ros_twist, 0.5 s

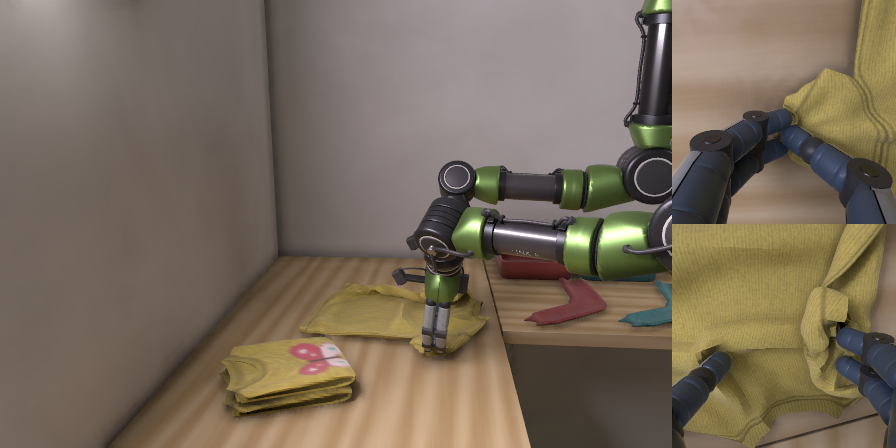R 445 -169 37, 12 -17 -98, 9 -98 18, 77, tips 0 -48 146, 12 46 147, -12 46 147. L 431 20 24, 10 0 -99, 0 -100 0, 0, tips 0 6 145, 12 -3 147, -12 -3 146. Base. Camera 283 991 467, 31 -92 -23, -95 -31 -3

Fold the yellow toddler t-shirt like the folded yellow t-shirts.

right_twist: {linear: {x: 0.009, y: 0.036, z: 0.065}, angular: {x: 0.18, y: -0.15, z: 0.00}}
right_gripper: {position: 0.080}
right_thumb: {thumb_x: 0.000, thumb_y: 0.000, thumb_z: 0.000}
right_index: {index_x: 0.000, index_y: 0.000, index_z: 0.000}
right_middle: {middle_x: 0.000, middle_y: 0.000, middle_z: 0.000}
left_twist: {linear: {x: 0.000, y: 0.000, z: 0.000}, angular: {x: 0.00, y: 0.00, z: 0.00}}
left_gripper: {position: 0.000}
left_thumb: {thumb_x: 0.000, thumb_y: 0.000, thumb_z: 0.000}
left_index: {index_x: 0.000, index_y: 0.000, index_z: 0.000}
left_middle: {middle_x: 0.000, middle_y: 0.000, middle_z: 0.000}
cmd_vel: {linear: {x: 0.000, y: 0.000}, angular: {z: 0.000}}
